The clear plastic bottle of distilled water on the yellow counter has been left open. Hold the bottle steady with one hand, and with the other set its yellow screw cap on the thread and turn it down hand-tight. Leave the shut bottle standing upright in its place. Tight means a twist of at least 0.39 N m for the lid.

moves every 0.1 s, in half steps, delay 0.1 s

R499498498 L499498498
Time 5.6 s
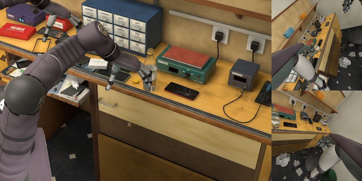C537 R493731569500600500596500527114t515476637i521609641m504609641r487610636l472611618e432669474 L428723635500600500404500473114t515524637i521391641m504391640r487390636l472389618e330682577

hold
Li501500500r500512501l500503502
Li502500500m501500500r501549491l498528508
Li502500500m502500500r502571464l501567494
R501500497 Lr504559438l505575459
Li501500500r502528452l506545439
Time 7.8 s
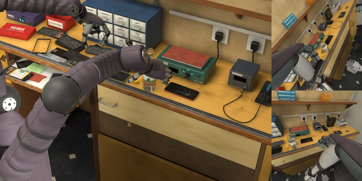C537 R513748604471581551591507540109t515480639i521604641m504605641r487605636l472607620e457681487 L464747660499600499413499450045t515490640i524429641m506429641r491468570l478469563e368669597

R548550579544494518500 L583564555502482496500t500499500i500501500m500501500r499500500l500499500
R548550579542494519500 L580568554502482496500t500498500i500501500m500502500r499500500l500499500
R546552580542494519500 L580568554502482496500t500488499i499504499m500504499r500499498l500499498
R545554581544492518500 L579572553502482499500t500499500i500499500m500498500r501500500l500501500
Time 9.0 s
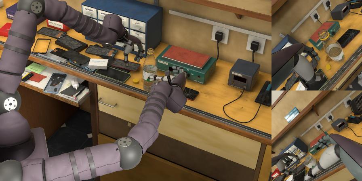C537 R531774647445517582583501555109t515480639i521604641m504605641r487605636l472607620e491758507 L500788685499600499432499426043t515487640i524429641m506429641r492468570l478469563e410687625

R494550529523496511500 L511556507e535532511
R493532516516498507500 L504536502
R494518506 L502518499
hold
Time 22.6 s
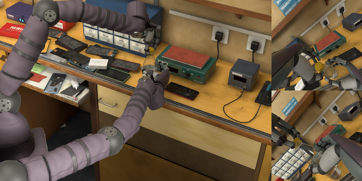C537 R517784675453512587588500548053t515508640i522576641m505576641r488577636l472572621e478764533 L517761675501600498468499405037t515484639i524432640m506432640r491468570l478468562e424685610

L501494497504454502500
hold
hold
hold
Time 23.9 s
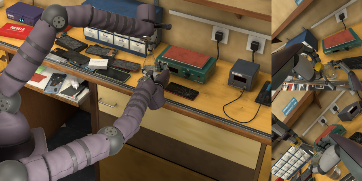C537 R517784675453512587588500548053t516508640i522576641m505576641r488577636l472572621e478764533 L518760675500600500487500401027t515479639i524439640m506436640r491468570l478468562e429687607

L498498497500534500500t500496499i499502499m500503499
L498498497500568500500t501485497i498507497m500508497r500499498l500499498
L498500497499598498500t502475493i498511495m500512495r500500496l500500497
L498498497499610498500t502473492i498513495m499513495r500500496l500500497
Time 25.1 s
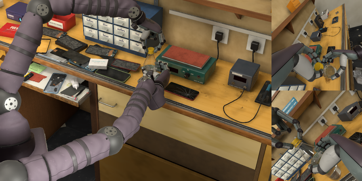C537 R518784675453512587588500547053t516508640i522576641m505576641r488577636l472572621e477764533 L517761674499600501400499494022t517476639i523441640m505438640r491466560l478466554e413693630

L499498498497552499500
L499498498497540499500t498474492r500498499l499499499
L498498497497532499500
L498498497499528498500
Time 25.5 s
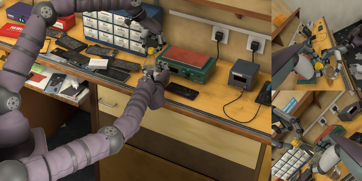C537 R518784675453512588588500547053t516508640i522576641m505576641r488577636l472572621e478764533 L517761675500600501403500523021t519476639i523441640m505438640r491464557l477465552e415699635

L498498497500528500500t495474492i498513495
L498498497500528500500
L498498497498528501500
L499498498498528501500t493475492
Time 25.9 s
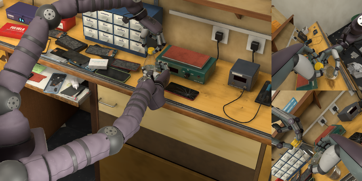C537 R518784675453512588588500547053t516508640i522576641m505576640r488576636l472572621e478763533 L517761675500600501408500538020t520475639i523441640m505439640r491463557l477464552e418704637

L499498498500522500500
Lt491475492m501511496
L498498497500506500500
Lt490475492
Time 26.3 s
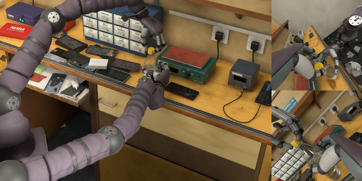C537 R518784675454512588588500547053t516508640i522576641m505576640r488576636l472572621e478763533 L517761675500600500412500548020t520475639i523441640m505439640r491463557l477464552e421707638

L498498497
Lt489475491
L498498497500508500500
L498498497500516500500
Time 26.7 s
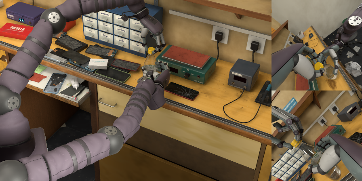C537 R518784675454512588588500547053t516508640i522576641m505576640r488576636l472572621e478763533 L517761675500600500412500548020t520475639i523441640m505439640r491463557l477464552e421707638

L498498497500524500500t488475491
L498498497500528500500
L498498497500530500500t487476491
L498498497500530500500
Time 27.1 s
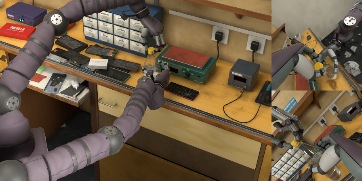C537 R518784675454512588589500546053t517508640i522576641m505576640r488576635l472572621e478763533 L517761675500600500419500558020t520475639i523441640m505438640r491463557l477464552e425711638

L498498497500524500500t487477492i499509496m501513494
Rt495527495m500490498r500497500 Lt491479493i500503499m501516493
hold
Rt492526495i499479496 Lt494483494i499503499
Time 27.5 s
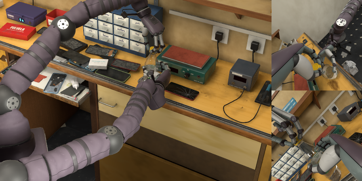C537 R518784675454512588588501547053t519509640i521578641m504577641r488577636l472572621e477763533 L517761675500600500426500567012t513471638i523450637m507436641r491463557l477464552e430715637

hold
L498498497
hold
Rt491525495i500479495r501496499 Lt495482494
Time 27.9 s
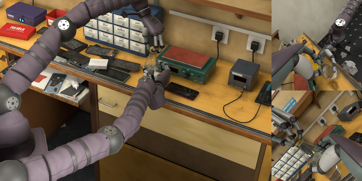C537 R518784675454512588588501547053t519509640i520578641m504577641r488577636l472572621e477763533 L517761674500600500426500568011t512471638i522452636m507436641r491463557l477464552e430715637

hold
hold
Lt497491498i500500501m499509497
L502498499502496499500t499500500i500501500m500501500
Rt490525495r501496500 L502498499502484499500t500502500i500498500m500498500
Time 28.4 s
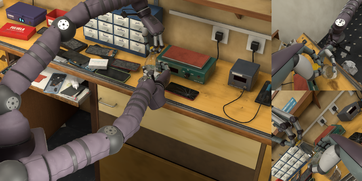C537 R518784675453512588588501547053t518509640i521578641m504577641r488577636l472572621e477763533 L517761674500600500426500567013t514473638i522453636m507436641r491463557l477464552e430715637

L502498499502464499500t499503500i500495500m500496500
L501496497500432500500t499508500i501487502m500492499r500502503l500501502e433420490
L499496498500404500500t500511501i501481504r500502506l501502505
Rt489525494m501489497 L497498499500394500500t502509501i501479504m499497500r500502506l501502505
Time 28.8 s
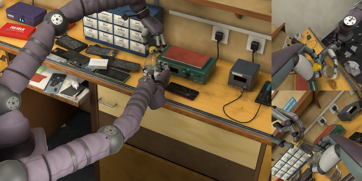C537 R517784675453512587588501548053t516508640i521577641m504577641r488576636l472572621e478763533 L518760674499600500406499533035t514483639i523436639m507428640r491465562l477466555e420704636

L496498500501402497500t501505501i501491502m499503500r500501507l500501506
Rt492527495i500482496 L497498499501432497500t501501500i501499501r500502506l500502505
Rr500495499l500498500 Lm500503500r500502505l500502505
Lr500501503
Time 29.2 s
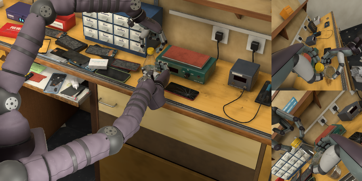C537 R517784675453512587588501548053t513508640i522576641m505577641r488577636l472572621e478763533 L517760675500600499400500496038t515485639i524432640m506431640r491468569l478468562e414692629

L497498499t500499500
Rt495527495i499483496m500490498 L498498497502500499500
L498498497
hold
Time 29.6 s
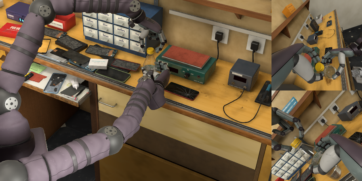C537 R517784675453512587588501548053t513508640i522576641m505576641r488577636l472572621e478763533 L517761675500600500400500496037t515484639i524432640m506432640r491468570l478469563e414692628

Rt496528495 Lt500497500i500503500m500504500
Lt500496500i500505500m500505500
L498496497t500496500m500505500
Lt500496500i500505500m500505500
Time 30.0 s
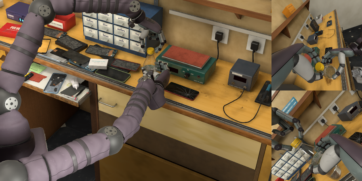C537 R517784675453512587588501548053t514508640i522576641m505576641r488577636l472572621e478763533 L517761675500600500400500496030t515481639i524436640m506436641r491468570l478469563e414692628

Rt497528494 Lt500502500i500505500m500505500
Li500505500m500505500
Li500505500m500500499
Rt498528495 L498498497500512500500i500505500
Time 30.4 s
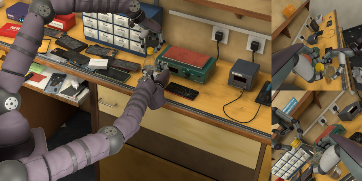C537 R517784675453512587588500548053t514508640i522576641m505576641r488577636l472572621e478763533 L517760675500600500400500496028t515484639i524442641m506439640r491468570l478469563e414692628

L498498497500526500500t501491499i499504498m500505498l500500499
L497498499500534500500t502482497i498507497m500510497r500500496l500499497
L497498499500534500500t501482497
R498500497 L496498498500530500500t501481496i498509496m499510496l500499497
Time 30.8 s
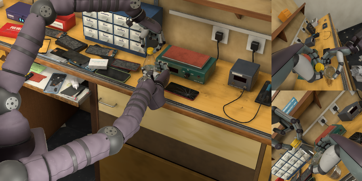C537 R517784675453512587588500548053t514508640i522576641m505576641r488577636l472572621e478764533 L517760675500600500401500514023t517481639i523442641m507441640r491467566l478468560e415695631

L498498497500528500500t499481496r500499496l500499497
Rt499528495l501500500 L498498497500526500500t499479495i498511496m500511496l500499497
L499498498500526500500t498476494i498513495m500512495r500499497l500499497
L498498497500528500500t498473492i498514494m500513494r500499497l500499497
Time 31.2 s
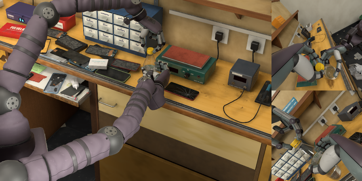C537 R517784675453512587588500547053t515507640i522576641m505576641r488577636l473572621e478763533 L517760675500600500404500529022t519480639i523442640m506442640r491466562l477466556e417699634

L498498497498528501500t496473492r500499497l500499497
L498498497498528501500r500499497l500499497
L496498498500528500500t495474493i498513495r500499497
L496498498500528500500
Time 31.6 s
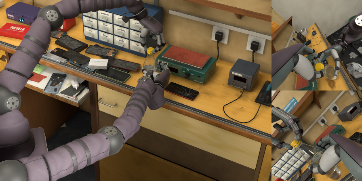C537 R517784675453512588588500547053t515507640i522576641m505576641r488576636l473572621e478763533 L517761675500600500409500542021t520479639i524443640m506442640r491465559l477465553e420704636

L496498498500526500500t493475493r500498499l500499499
L498498497500520500500
Lt490475493r500499500
L498498497
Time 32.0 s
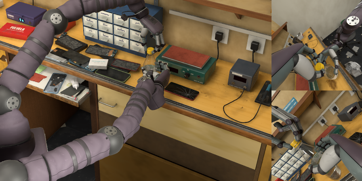C537 R518784675454512588588500547053t515507640i522575641m505576641r488576636l473572621e478763533 L517761675501600500415500552021t521479639i524443640m505442640r491463558l477464552e423707637

Rt499528495m500491498r499496499l499499500 Lt489475492
hold
Lt488475492i498512495
L498498497500510500500
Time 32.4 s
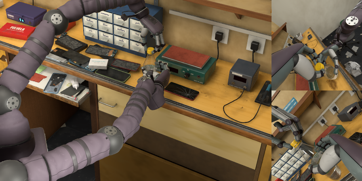C537 R518784675454512588588500547053t515507640i522575641m505576641r488576636l472571621e478763533 L517761675500600500415500552021t521478639i524443640m505442640r491463558l477464552e423708637

L498498497500518500500t487475493
L498498497500526500500t486476493
L498498497501528502500
L498498497501522502500t485475492i498511496
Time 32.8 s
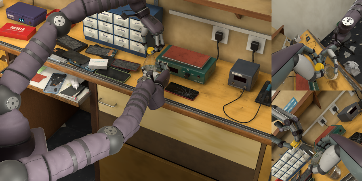C537 R518784675454512588589500546053t516507640i522576641m505576641r488576636l472571621e478763533 L517760675500600500422500563021t521479639i524443640m505442640r491463558l477464552e427712637

hold
R498496497500500500500 L498498497500498500500
hold
Rt499529494m500492498l500501500
